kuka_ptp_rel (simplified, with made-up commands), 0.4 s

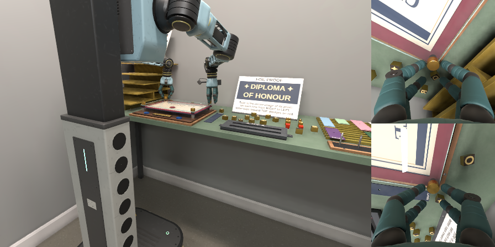R joints 71 19 -83 56 -110 82 -154, 587 -162 875, 2 -8 -100, 98 19 0, 27, tips 19 -22 131, 19 22 131, -19 22 131, -19 -21 131. L joints 67 22 -77 60 -120 82 158, 599 186 876, 10 13 -99, -51 86 6, 27, tips 18 22 131, 19 -22 131, -19 -22 131, -19 21 131. Torso joints 751. Base. Camera -515 -559 1074, 85 45 -29, 47 -88 2

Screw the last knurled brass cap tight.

R: PTP_REL {A1 -1.37, A2 -0.26, A3 2.67, A4 0.15, A5 -2.01, A6 2.07, A7 12.66}
R: GRIP(4.9)
R: SET_thumb({thumb_x 0.0, thumb_y 9.0, thumb_z -3.9})
R: SET_index({index_x 0.0, index_y -14.3, index_z -6.9})
R: SET_middle({middle_x 0.0, middle_y -14.1, middle_z -6.0})
R: SET_ring({ring_x 0.0, ring_y 14.1, ring_z -6.0})
L: PTP_REL {A1 0.61, A2 0.14, A3 -0.89, A4 -0.12, A5 1.56, A6 -1.22, A7 -13.53}
L: GRIP(3.7)
L: SET_thumb({thumb_x 0.0, thumb_y -9.1, thumb_z -3.9})
L: SET_index({index_x 0.0, index_y 14.3, index_z -6.9})
L: SET_middle({middle_x 0.0, middle_y 14.1, middle_z -6.0})
L: SET_ring({ring_x 0.0, ring_y -14.0, ring_z -6.0})
